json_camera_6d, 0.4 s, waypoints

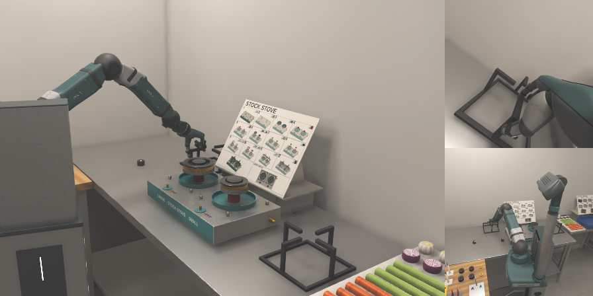R -114 17 2025, 6 87 49, 82 -32 47, 42, tips 15 8 125, 16 85 126, 6 45 63. Base. Camera 695, 1 -96 -29
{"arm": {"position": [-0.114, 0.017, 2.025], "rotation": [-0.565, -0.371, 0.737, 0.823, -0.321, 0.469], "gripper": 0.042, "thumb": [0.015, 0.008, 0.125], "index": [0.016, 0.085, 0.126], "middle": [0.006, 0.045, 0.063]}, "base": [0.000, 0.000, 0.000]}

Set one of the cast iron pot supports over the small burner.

{"arm": {"position": [-0.192, -0.081, 1.927], "rotation": [-0.563, -0.375, 0.737, 0.825, -0.313, 0.471], "gripper": 0.027, "thumb": [0.018, 0.044, 0.118], "index": [0.019, 0.050, 0.118], "middle": [0.006, 0.045, 0.063]}, "base": [0.000, 0.000, 0.000]}
